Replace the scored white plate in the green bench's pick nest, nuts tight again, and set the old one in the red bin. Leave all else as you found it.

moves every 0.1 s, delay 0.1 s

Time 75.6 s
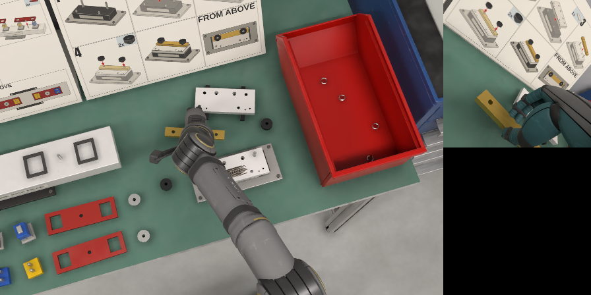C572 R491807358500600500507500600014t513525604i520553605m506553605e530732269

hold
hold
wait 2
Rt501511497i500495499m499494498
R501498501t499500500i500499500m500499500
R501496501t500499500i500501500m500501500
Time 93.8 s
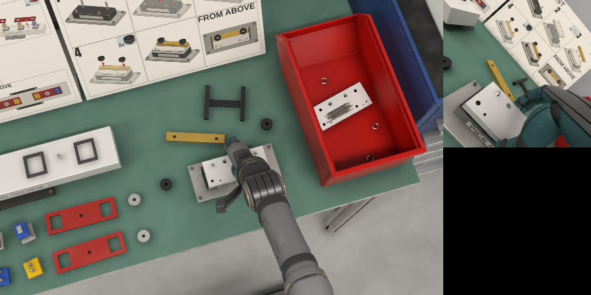C572 R513802338500600500472500596050t513507604i520570605m505570605e543722246

R500506500
R501506500
R501505500
hold
hold
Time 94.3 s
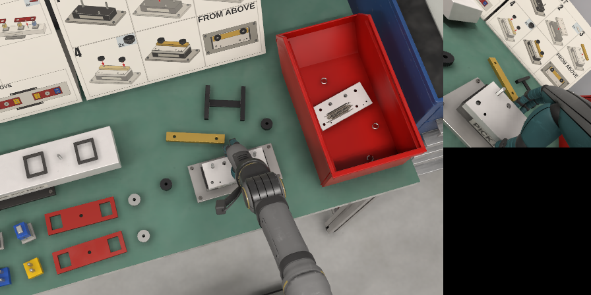C572 R512804338500600500472500596050t513507604i520570605m505570605e543723247

hold
Rt500517498i499491499m500491498
Rt500502500i500499500m500499500
R501498501t500499500i500501500m500501500
R500495501500501500500t500499500i500501500m500501500
R500485500500508500500t500498500i500502500m500502500
R498475502500515500500t500498500i500503500m500502500
R489469510500521500500t500492500i500508500m500508500
R478470521500523500500t500493500
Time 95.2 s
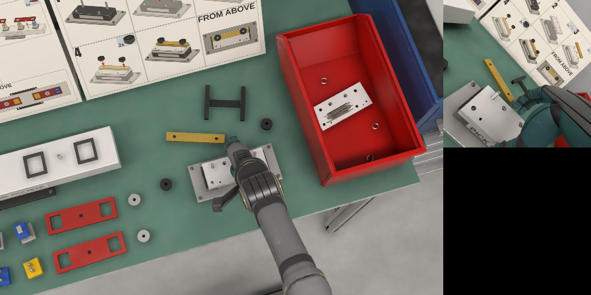C572 R512799339500600500483500598057t513504604i520574605m505573605e543722245

R465479533500519500500t500495500i500504500m500505500
R456491540500512500500t500499500
R454507541500506500500t500501500e459518540
R459519536500504500500
R474529523
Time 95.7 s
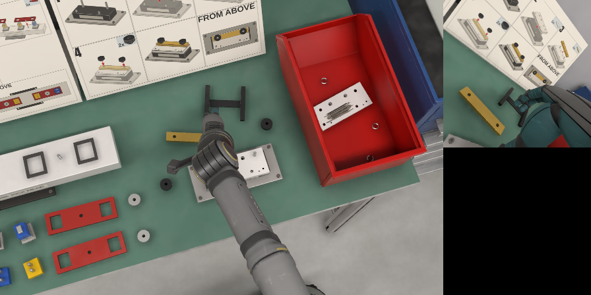C572 R498793352500600499504501600069t513498604i520579605m505579605e532726257

R488533511
R498524503501500501500
R500512501
hold
hold
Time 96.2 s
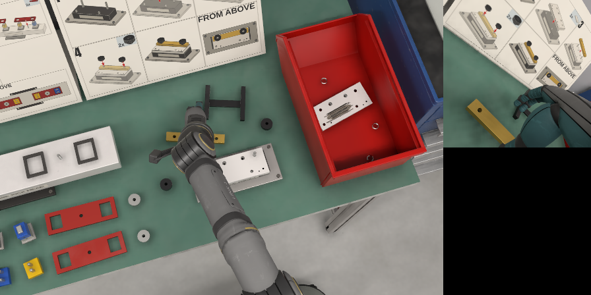C572 R491803358500600499506501600068t513499604i520579605m505579605e524731265

hold
R501500500
hold
R501502500t500505500i500495500m500495500
R501505500
R501508500500499500500t500505500i500495500m500495500
R501510501t499505500i500495500m500495500
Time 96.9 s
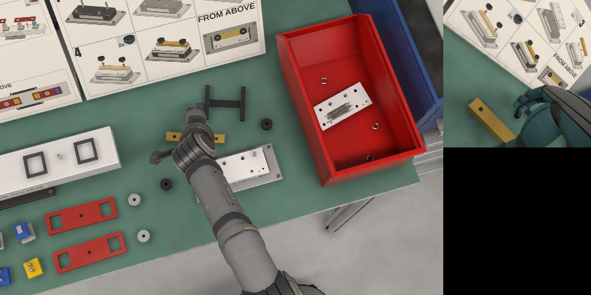C572 R491805358500600500506500600060t513503604i520575605m505575605e524731265

R501510501t499505500i500495500m500495500
R501509501t500505500i500495500m500495500
R500508500500499500500t500505500i500495500m500495500
R500508500t500505500i500495500m500495500
R500507500t500505500i500495500m500495500
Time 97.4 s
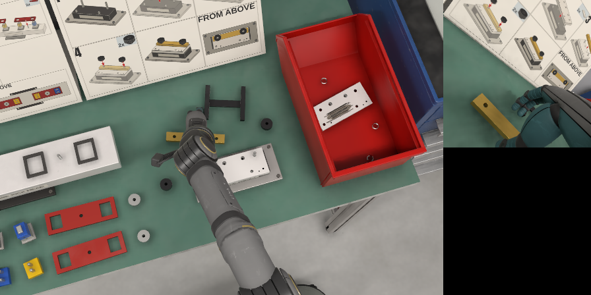C572 R491809358500600500505500600046t513509604i520568605m505569605e523732266

R501507500t500504500i500495500m500495500
R501506500t500504500i500495500m500495500
R501505500t500504500i500495500m500495500
Rt500504500i500495500m500495500
Rt500504500i500495500m500495500
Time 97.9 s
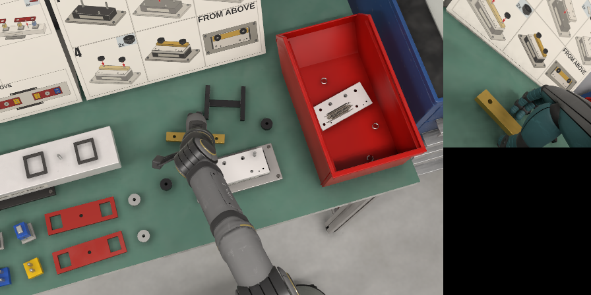C572 R491812358500600499504501600033t513515604i520561605m505561605e522733266

R500500501t500504500i500495500m500495500
Rt500504500i500495500m500495500
Rt500504500i500495500m500495500
R501500500t500505500i500495500m500495500
Rt500505500i500499500m500499500
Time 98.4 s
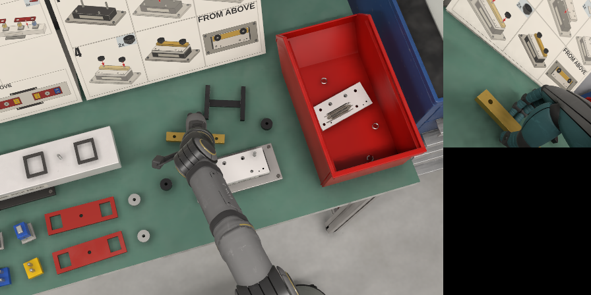C572 R491812358500600499504500600021t513520605i520554606m505554606e522733267

Rt500505500
Rt500501499i499498499m500498499
Rt500507498i499493498m500494498
Rt501515495i498489497m500490496
Rt502521493i498487496m499488495
R500498500
R500495500t502521493
R501484500
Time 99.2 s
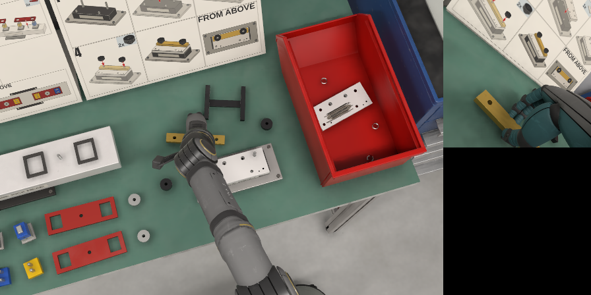C572 R491812358500600499504501600014t513524604i520551605m505551605e522733266

R501467500500499500500m500491496
R508455495500496500500
R519449486499491500500
R533458476499486500500
R543475467498481500500
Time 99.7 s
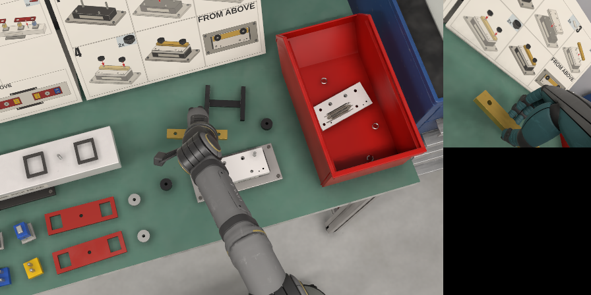C572 R493799356500600499500501600014t513524604i520551605m505551605e528729262

R545492466498480499500
R539503471498482499500
R527506480499488499500
R515505490499494500500
hold
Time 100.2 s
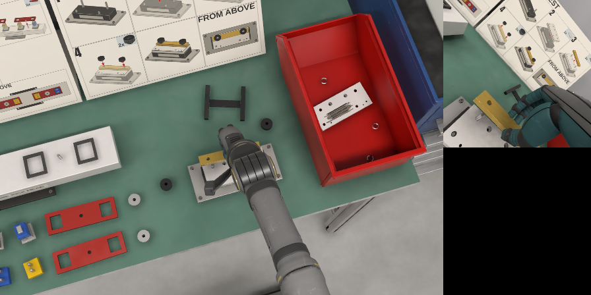C572 R510794343501600498474502596014t513524604i520551605m505551605e542723248

hold
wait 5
R501500500
hold
hold
hold
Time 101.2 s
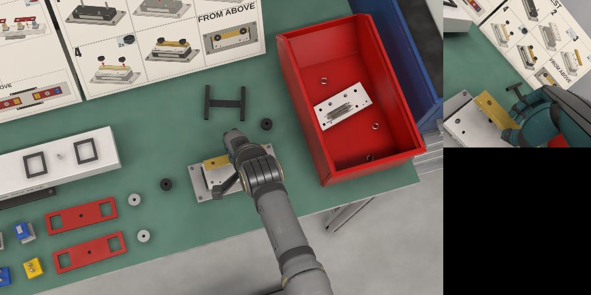C572 R511795342501600497472503596014t513524604i520551605m505551605e542723248

R500500501
R499502502499499501500
R499504502498499501500
R500505502
R501506501
R501506500
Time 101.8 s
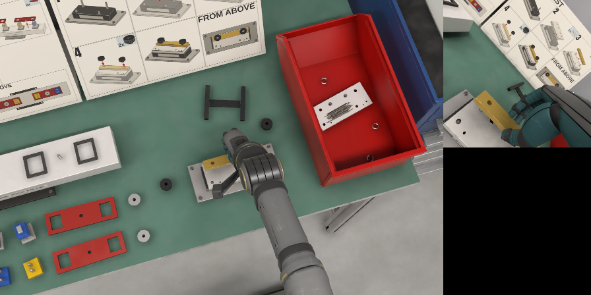C572 R511796342500600496471504596014t513524604i520551605m505551605e542723249

R500506500
R500506500
R500506500
R501507500
R501506501
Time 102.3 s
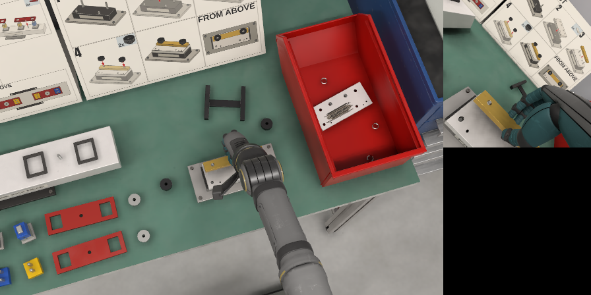C572 R511799342500600496471504596014t513524604i520551605m505551605e541723250

R500505501
Rt502522492i499490497
hold
hold
Rt501511497i499495498m500496498
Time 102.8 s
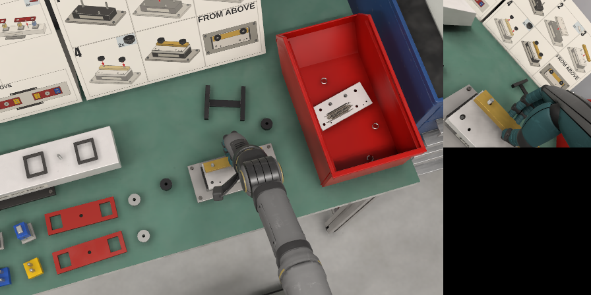C572 R511801343500600496471504596014t513524604i521551605m505551605e541723251

R500501500t500499500i499500500m500499500
R500499500i499501500m500501500
R500497500500498500500t500499500i500502500m500502500
R500494500500487500500t500499500i500502500m500502500
R501490500501474500500t500498500i500503500m500503500
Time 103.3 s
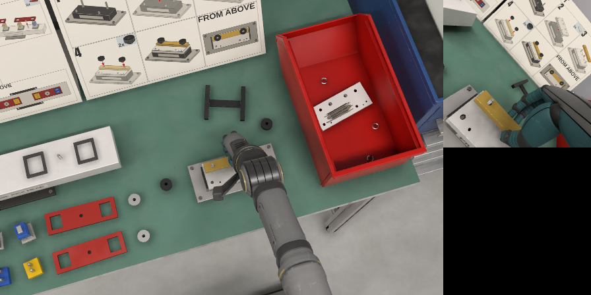C572 R511800342500600496470504595019t513521605i520553606m506553605e541723250

R501488500501461500500t500492500i500510500m500509500
R499486500501452501500t500488500i500514500m500514500
R494485500501448502500t500490500i500513500m500513500
R488485498502448502500
R473488492502454502500
